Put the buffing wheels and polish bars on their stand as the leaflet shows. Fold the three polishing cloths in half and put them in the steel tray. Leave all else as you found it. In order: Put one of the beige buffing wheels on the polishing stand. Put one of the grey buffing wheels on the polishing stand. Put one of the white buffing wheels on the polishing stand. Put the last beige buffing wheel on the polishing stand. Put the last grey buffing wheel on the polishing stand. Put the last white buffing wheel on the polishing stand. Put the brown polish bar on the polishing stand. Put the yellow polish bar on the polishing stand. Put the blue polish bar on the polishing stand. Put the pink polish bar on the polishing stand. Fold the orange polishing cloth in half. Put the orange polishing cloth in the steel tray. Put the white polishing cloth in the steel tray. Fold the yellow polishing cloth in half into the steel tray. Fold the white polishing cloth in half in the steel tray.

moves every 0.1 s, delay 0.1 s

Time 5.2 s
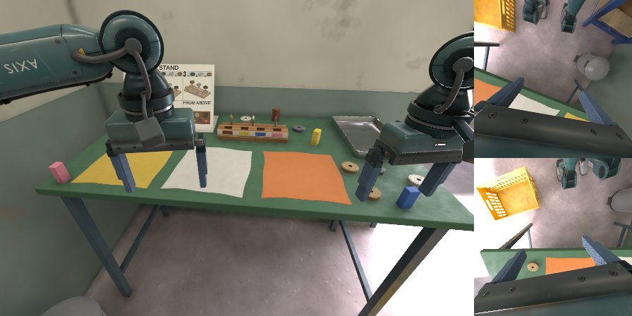C534 R567567320499600500401499488110e616500264 L470561320500600501401500490110e402519289 E494534

hold
E502510
E506536
E512569
E517598
E519610
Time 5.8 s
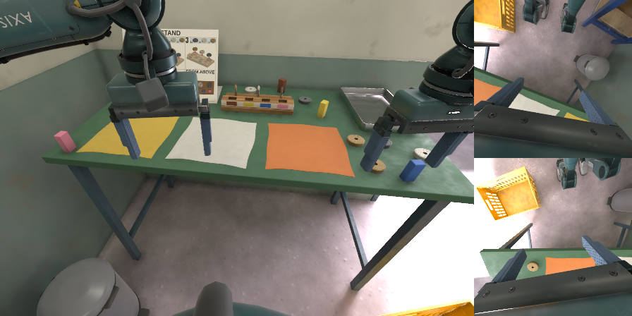C547 R570563319499600500400499492110e617495261 L474557323500600501400500493110e405514295 E496547

E517602
E513574
hold
hold
hold
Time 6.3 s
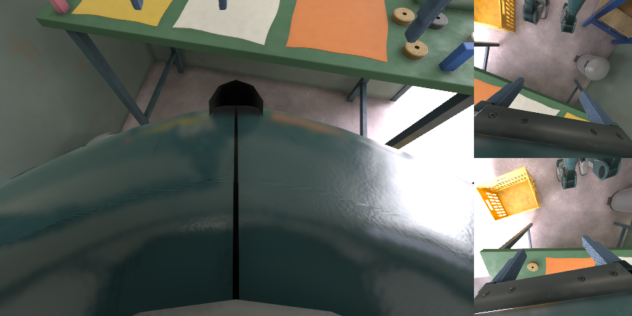C569 R576556320499600500400499499110e619489260 L480550330500600501400500500110e409508307 E500569

hold
hold
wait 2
L498500500500496500500
L495500499500492500500
L491500498500488500500
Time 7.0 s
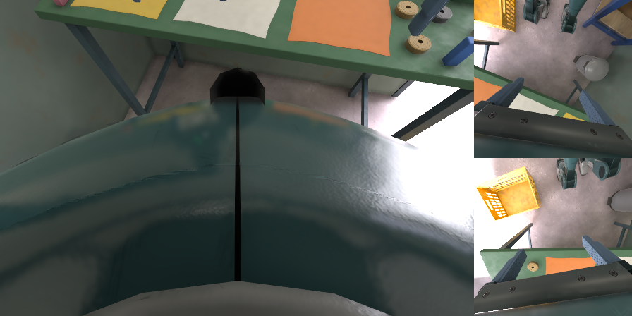C569 R576556320499600500400499499110e619488260 L479550330500600501400500494110e408507306 E500569

L488501498500484500500
L487501498500482500500
L488501497500482500500
L488501497500482500500
L488501497500482500500
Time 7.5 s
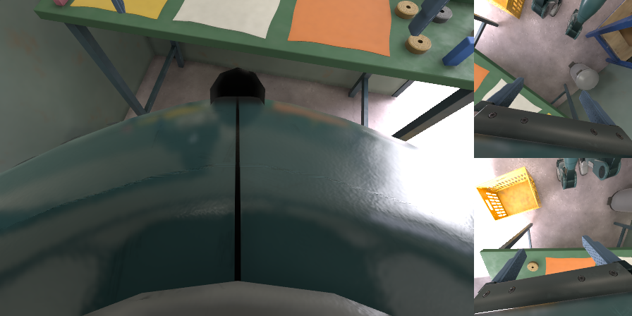C569 R576556320499600500400499499110e619488260 L473551329500600501407501464110e402507303 E500569

L488500498499483500500
L488500498499483500500
L488500498500482500500e490496491
L487501498500482501500
L488501497500483501500
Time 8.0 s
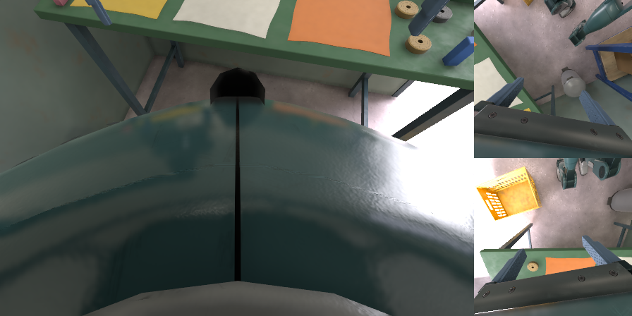C569 R576556320499600500400499499110e619488260 L466551328500600500423500436110e397506299 E500569

L488501497500482500500
L488500498500482500500
L488500498500483500500
L488501498500483500500
L488501498500482500500
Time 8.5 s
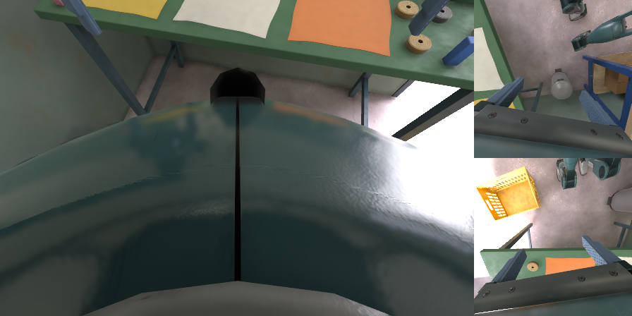C569 R576556320499600500400499499110e619488260 L460551327500600500448501415110e392507295 E500569

L488500498500482500500
L488500497500482500500
L488501497500483500500
L488501497499483500500e491498490
L488501498499482500500
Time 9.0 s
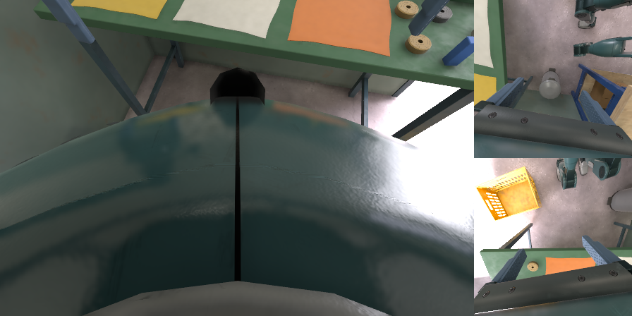C569 R576556320499600500400499499110e619488260 L454551325500600500478500402110e387507290 E500569

L488500498500482500500
L488501498500482501500
L488501498500483501500
L487501498500483500500
L487501498500482500500
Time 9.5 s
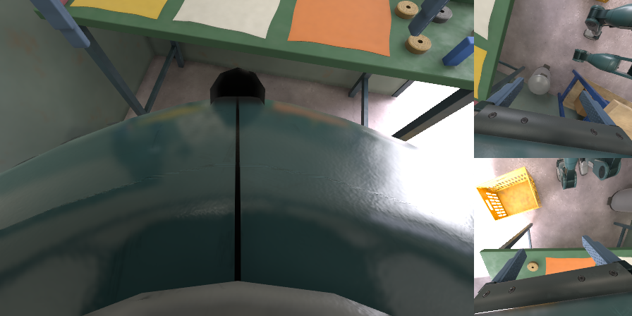C569 R576556320499600500400499499110e619488260 L447552324500600500511500401110e383508285 E500569

L487501498500482500500
L487501499500483500500
L487501499500482500500
L488501498500482501500
L487501498500482501500e494499490
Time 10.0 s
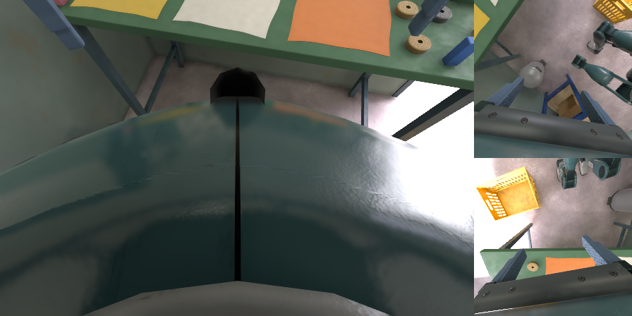C569 R576556320499600500400499499110e619488260 L440552323500600500543500410110e379510280 E500569

L487501499500483500500
L487500499500483500500
L487501498500482500500
L487501498500482500500
L487501498500483500500
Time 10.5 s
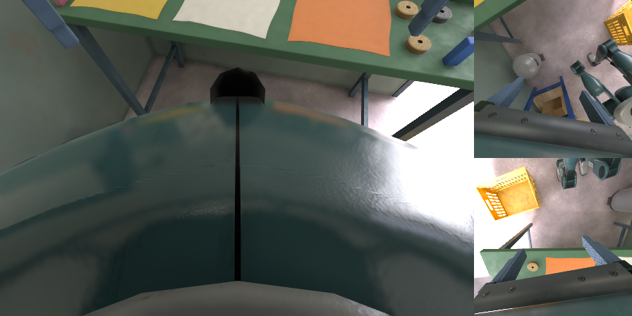C569 R576556320499600500400499499110e619488260 L433553323500600500569500428110e376511275 E500569

L487501499500483501500
L488501499500482501500
L488501498500482500500
L487501498500482500500
L487501498500483500500
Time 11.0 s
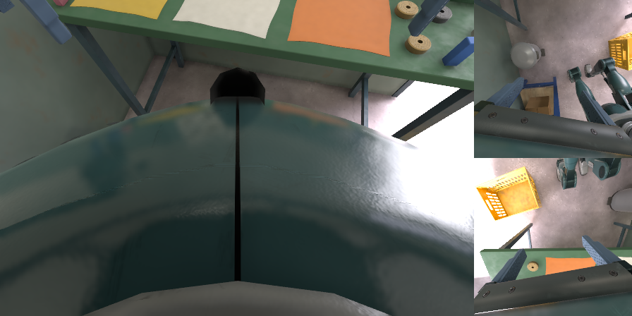C569 R576556320499600500400499499110e619488260 L427553322500600500589500454110e373514271 E500569

L487501499500483500500
L487501499500482500500
L487501498500482501500e496502491
L487501498500482501500e497500491
L488501498500483500500
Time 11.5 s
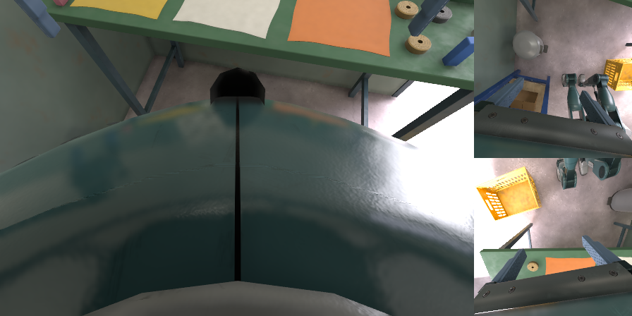C569 R576556320499600500400499499110e619488260 L420554321500600500599500485110e371515266 E500569

L490501499500486500500
L493500499500490500500
L497500500500495500500
hold
hold
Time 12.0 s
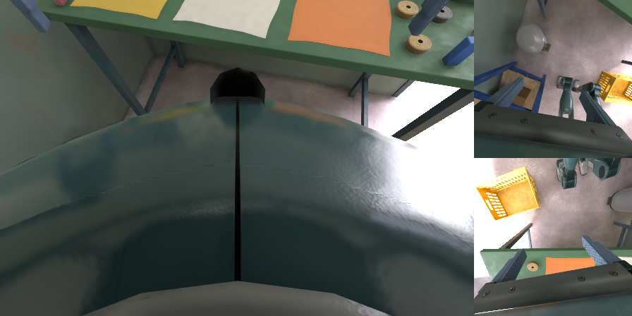C569 R576556320499600500400499499110e619488260 L417554321500600500600500501110e370516264 E500569

E499497
L500500500 E497481
E492451
E487417
E483393
E483385
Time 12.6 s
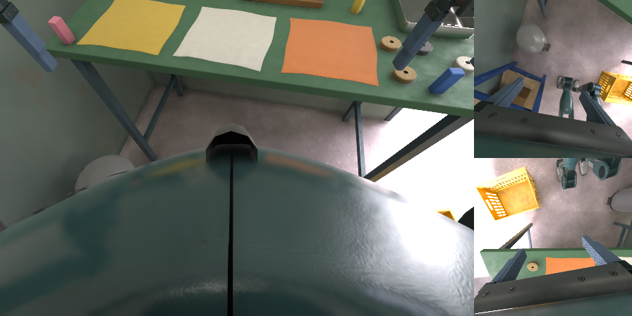C557 R573559319499600500400499495110e618492260 L414557314500600500600500504110e369520255 E498556

E485398
E489429
hold
hold
hold
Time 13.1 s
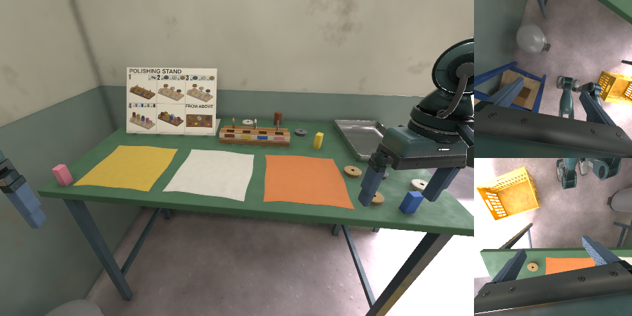C532 R567568319499600500401499489110e616501263 L409566303500600500599500511110e368528242 E494532

hold
hold
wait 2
B503501499
B510503497
B519506493
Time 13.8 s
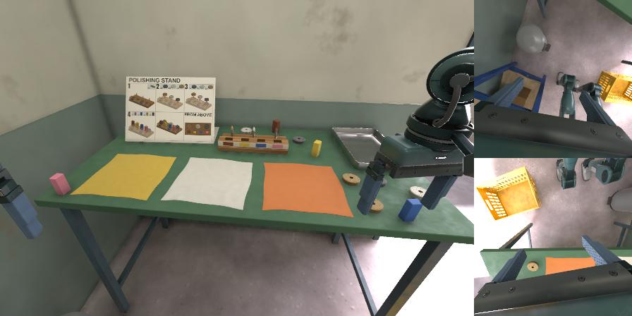C531 R567568319499600500401499489110e616501263 L409566303500600501599500511110e367529242 E494531

B529509490
B538512487
B546515485
B552517483
B557518481
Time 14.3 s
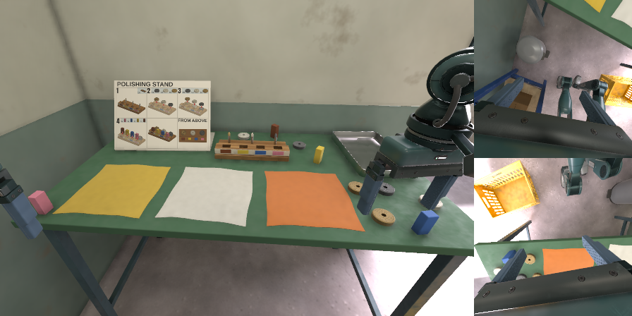C532 R567568319499600500401499489110e616501263 L409566303500600501599500511110e368529242 E494531

B563519479
B567520478
B567520478
B568520477
B567520477
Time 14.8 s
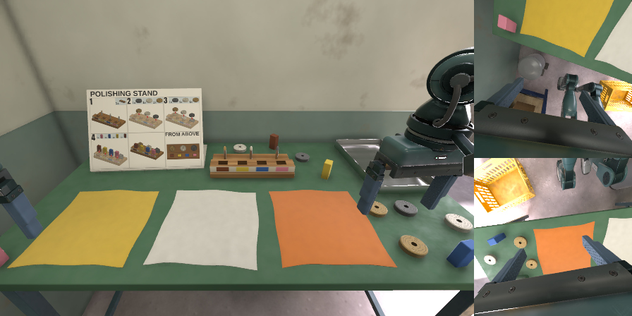C532 R567568319499600500401499489110e616501263 L409566303500600501599500511110e368529242 E494531

B563519479
B559519480
B556517481
B550515483
B542513486
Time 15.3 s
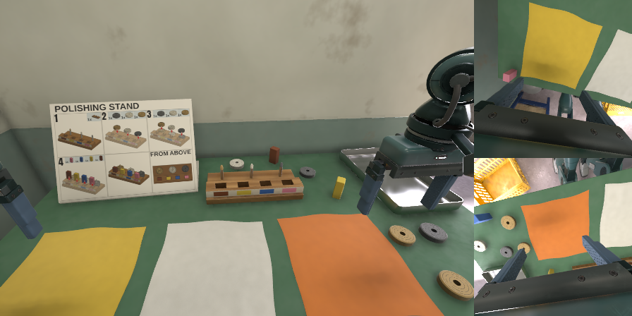C532 R567568319499600500401499489110e616501262 L409567303500600500599500511110e368529241 E494531

B533511489
B524508492
B516505495
hold
hold
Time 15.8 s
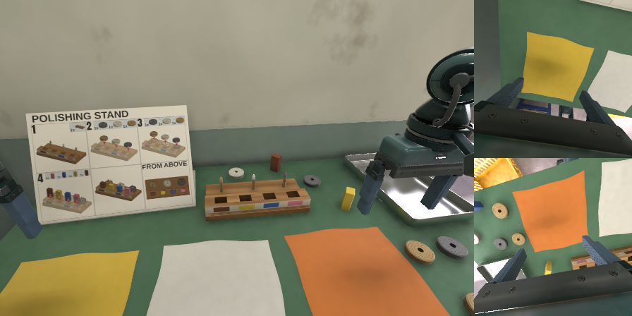C532 R567568319499600499401499489110e616501262 L409566303500600500599500511110e368529241 E494531

hold
B501500500
R501500501500502500500
R502500502501505500500
R504500502501508500500e504505499
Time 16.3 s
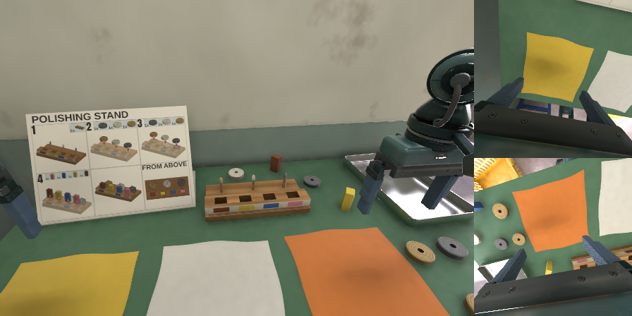C532 R568568319499600500400499492110e616501262 L409566303500600500599500511110e368529242 E494531

R506501502502511501500e507509498
R508502504502515501500e508511497
R510501505503518501500e508511496
R512501505503521501500e510514495
R513502506504524501500e511515495
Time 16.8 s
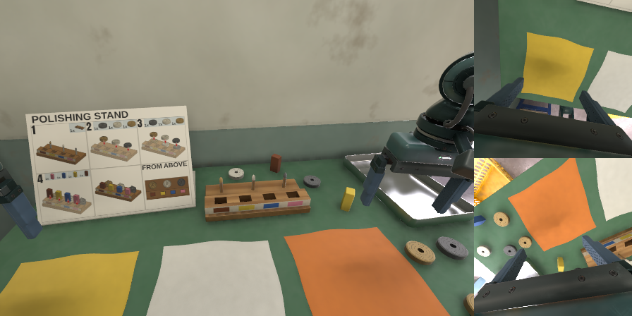C532 R572569321498600505402497520110e621506261 L409566303500600500599500511110e368529242 E494531

R514503506504527502500e511517494
R515503506504529503500e511519494
R516504507504532504500e511522494
R517505507504534504500e511523494
R518506507504536504500e511524493
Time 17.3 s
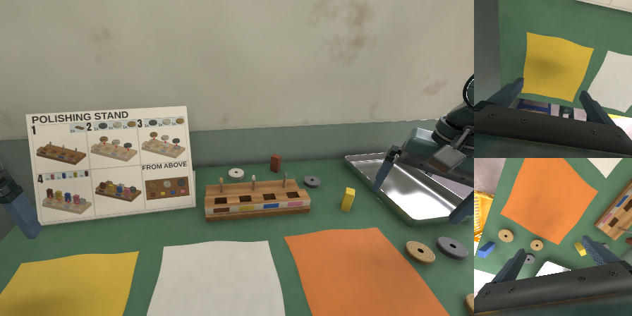C532 R580571325498599513428489569110e627517258 L409566303500600500599500511110e368529242 E494531

R518506507505537505500e510526493
R518507506505539507500e510528491
R519508506504540508500e508528493
R519509506504541508500e507528493
R518511506504541508500e506529493
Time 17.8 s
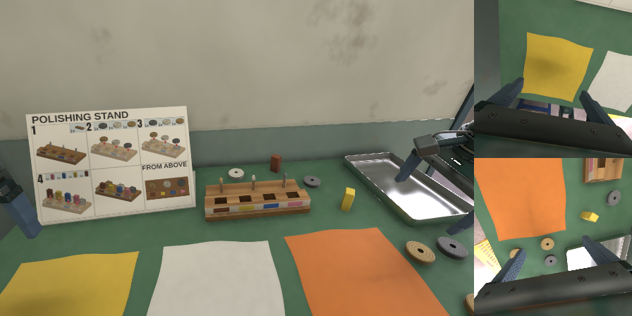C532 R590575329498598522492478597110e631532254 L409566303500600500599500511110e368529242 E494531

R517511505504541509500e504529494
R517511504504541509500
R515511504504540510500
R514512503503538510500
R513512503503537510500e499524496
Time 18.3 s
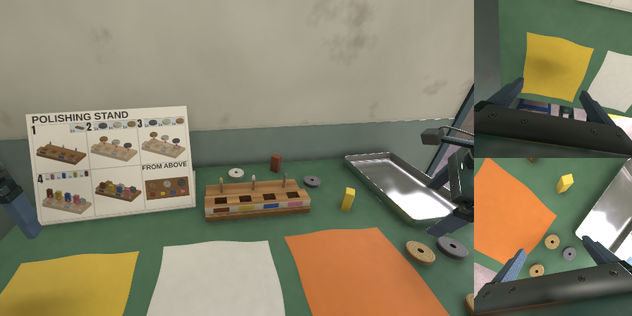C532 R599580331499596529562478575110e633548251 L409566303500600500599500511110e368529242 E494531

R512512502503535510500
R511512501502532509500
R510511501502530509500
R508510501502527508500e497518497
R506509501502524507500e496519499
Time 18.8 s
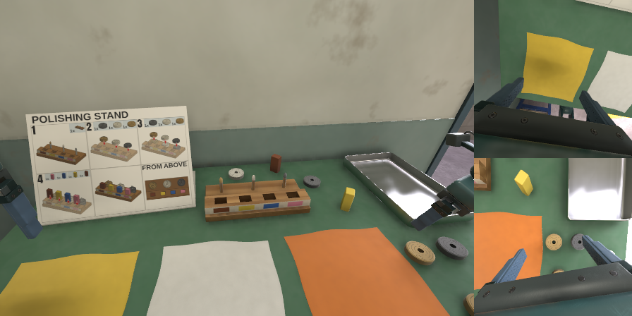C532 R604586332501594533596490527110e631560249 L409566303500600500599500511110e368529242 E494531

R505508501501521506500
R505507500501518506500
R504506500501514505500
R503505500501511503500
R501503500500507502500
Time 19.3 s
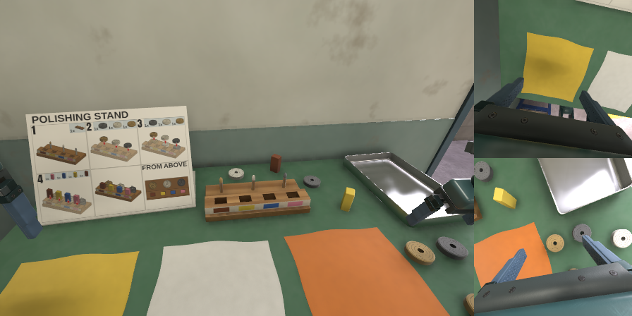C532 R607590332502594534600499497110e630566248 L409566303500600500599500511110e368529242 E494531

R500502500500503501500
hold
hold
hold
R500506500500500500493
R500513500500500500478
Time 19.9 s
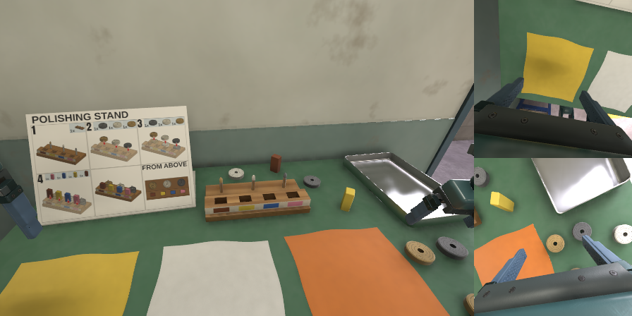C532 R607591332502594534600500494108e630566248 L409566303500600500599500511110e368529242 E494531

R499521500
R498527500500500500476
R498530500
R499529500
R500530500e494515494
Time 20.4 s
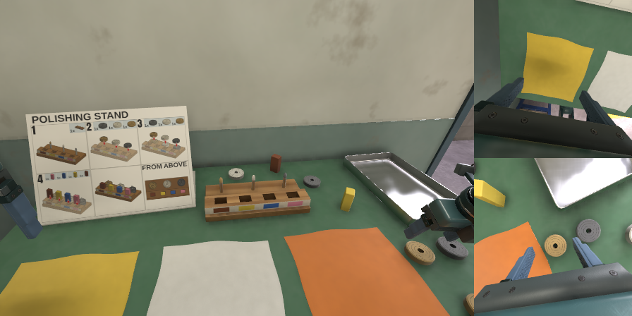C532 R606605332502594534600500494075e628573245 L409566303500600500599500511110e368529242 E494531

R500529500
R500524500
R500516500
R500508500
R500503500
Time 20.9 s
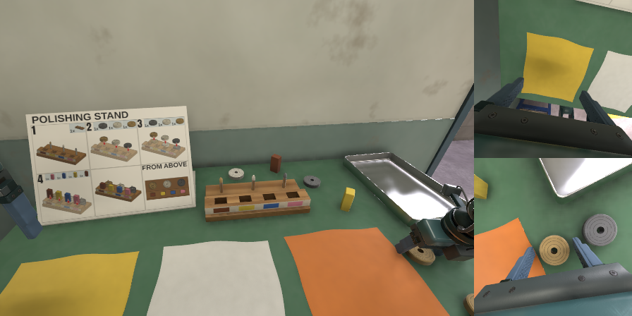C532 R606615332502594534600500494075e626577243 L409566303500600500599500511110e368529242 E494531

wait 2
R500501500500500499494
hold
R500501500500500499494
R501501500
R501501500500500500494
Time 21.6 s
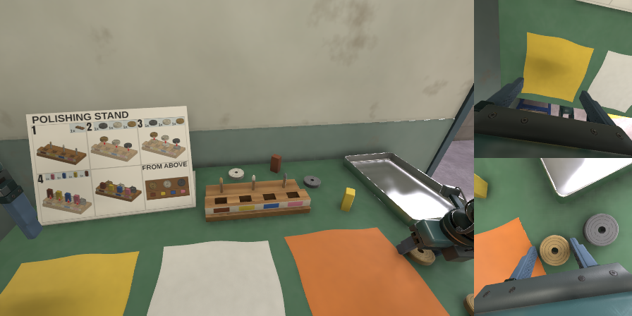C532 R606615332502594535600500494065e626577243 L409567303500600500599500511110e368529242 E494531

hold
R501501500500500500494
hold
R501501500499500499494
hold
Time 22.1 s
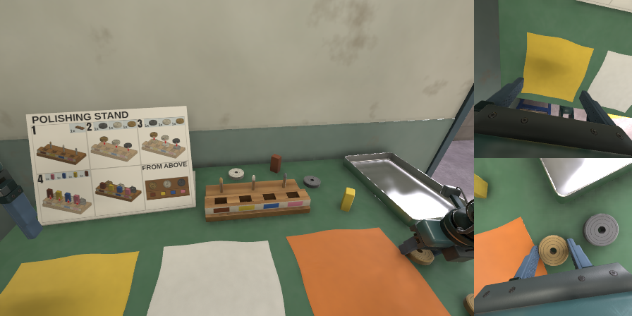C532 R606615332502594535600500494055e626577243 L409567303500600500599500511110e368529242 E494531

hold
hold
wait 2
R501491500
R500480500
R495469502501500500500
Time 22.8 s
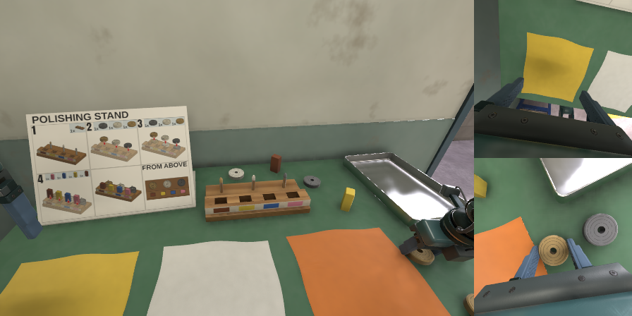C532 R606613332503594534600500494055e627576244 L409566303500600500599500511110e368529242 E494531

R490464504
R482465507500499500500
R474470509500497500500
R469476511500496500500e502479527
R467481512500496501500e494500530
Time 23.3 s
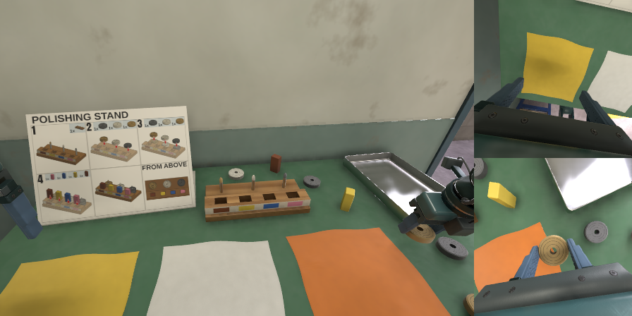C532 R597596335502594534600499496055e629565254 L409566303500600500599500511110e368529242 E494531

R463483513500496501500e486515536
R460483514500495501500e481517540
R458484516501495500500e479510542
R457488516501495500500e481500539
R456494516501495500500e481497536
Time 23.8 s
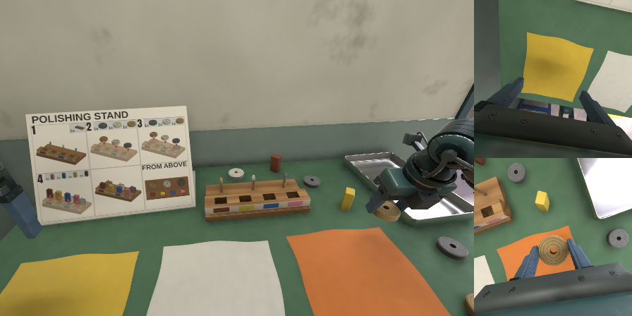C532 R577588342499594534600500504055e620570274 L409566303500600500599500511110e368529242 E494531

R456498515500495500500e482494533
R455500516500495501500e478497533
R456501516501495501500e477497530
R456502516501495500500e473498530
R456502515500495500500e470500529
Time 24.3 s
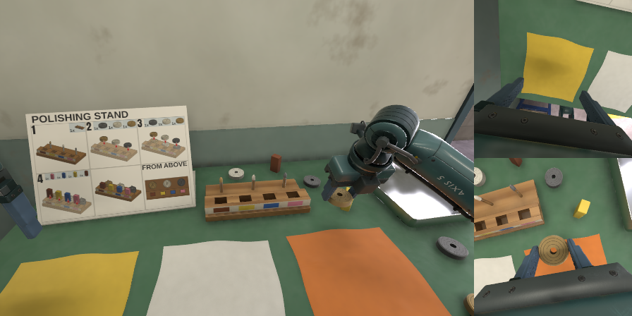C532 R554587350496594534599500513055e608568291 L409566303500600500599500511110e368529242 E494531

R455502515500495500500
R455502515500495500500
R456501516501495500500
R456501516501495501500
R456502515500496501500
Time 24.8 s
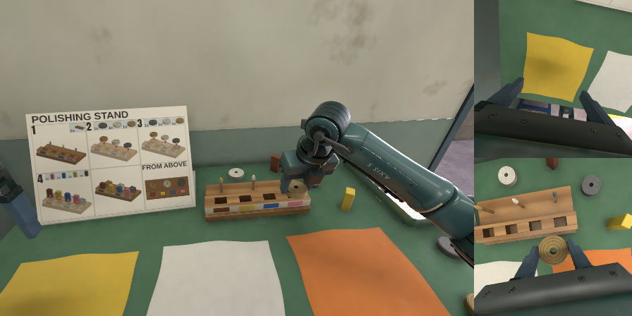C532 R530588358493594534597499522055e590568304 L409566303500600500599500511110e368529242 E494531

R456502515500496500500
R455501515501495500500
R455501515501495500500
R456502516500495500500
R456502516500495500500
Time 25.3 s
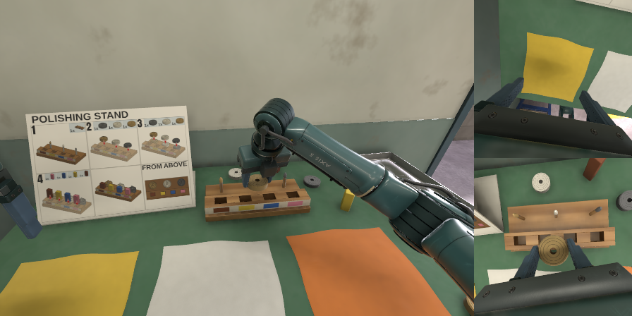C532 R506589366490594533595500530055e569565312 L409566303500600500599500511110e368529242 E494531

R462501513501496500500
R472501509501497501500
R484500506500498501500
hold
hold
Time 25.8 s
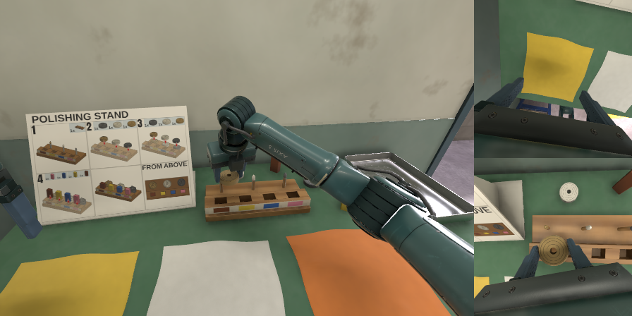C532 R491590371488594532593500536055e557562314 L409566303500600500599500511110e368529242 E494531

hold
hold
R498501503
R496502507
R494503511
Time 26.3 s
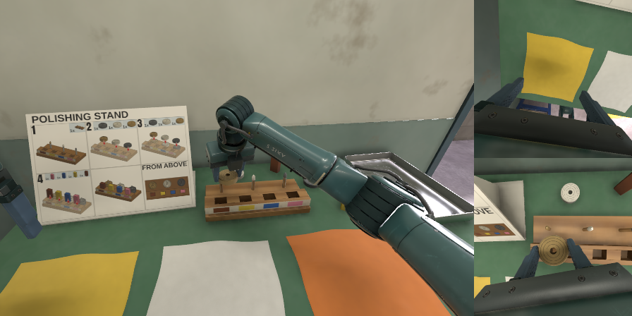C532 R491590372488594532593500536055e556562314 L409566303500600500599500511110e368529242 E494531

R492503513
R492503515
R492503515
R493505513
R494507511501499500500
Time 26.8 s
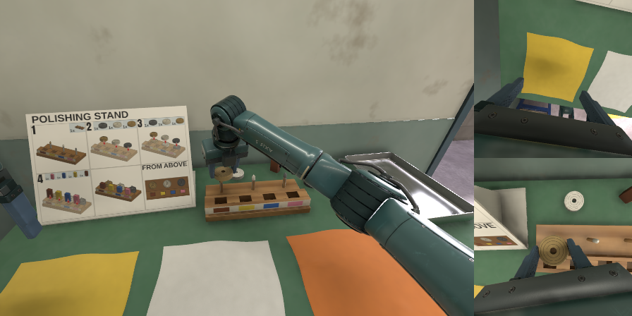C532 R487592379488594532593500536055e548558314 L409566303500600500599500511110e368529242 E494531

R496508507
R499508503
R500505500
hold
hold
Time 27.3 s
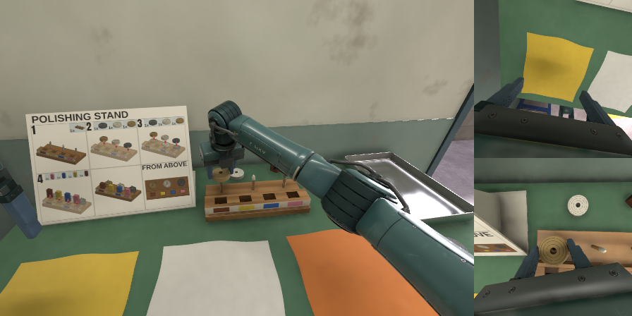C532 R485596381487594532593500537055e547559314 L409566303500600500599500511110e368529242 E494531

R500500500
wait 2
R499502501
R499504501
R500506500
R500506499
R500506500
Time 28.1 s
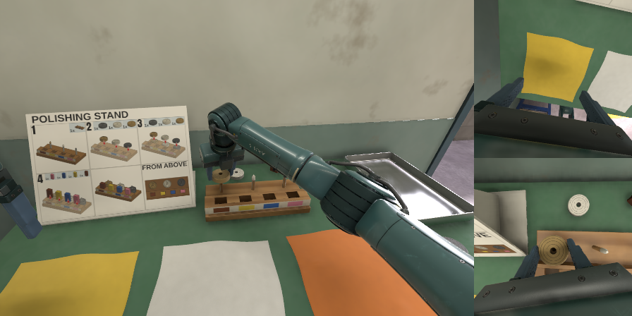C532 R485597382487594532593500537055e546560314 L409566303500600500599500511110e368529242 E494531

R500506500
R500506500
R500506500
R501506500
R500505500
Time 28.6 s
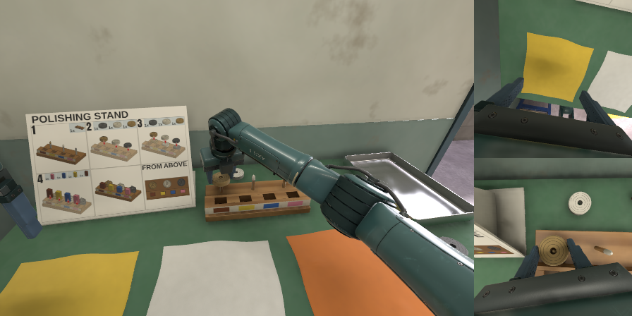C532 R485601382487594532593500537055e546561314 L409566303500600500599500511110e368529242 E494531

R500505500
R500505500
R500506500
R500506500
R500506500
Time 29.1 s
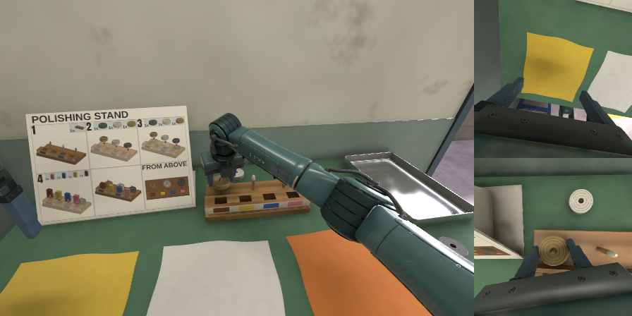C532 R485603382487594532593500537055e547563313 L409566303500600500599500511110e368529242 E494531

R500505500
R500506500
R500506500
R500505500
R500505500
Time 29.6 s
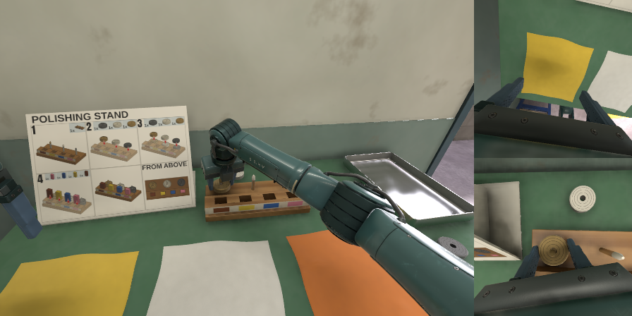C532 R485607382487594532593500537055e547564313 L409566303500600500599500511110e368529242 E494531

R500506500
R500506500
R500505500
R500505500
R500504500
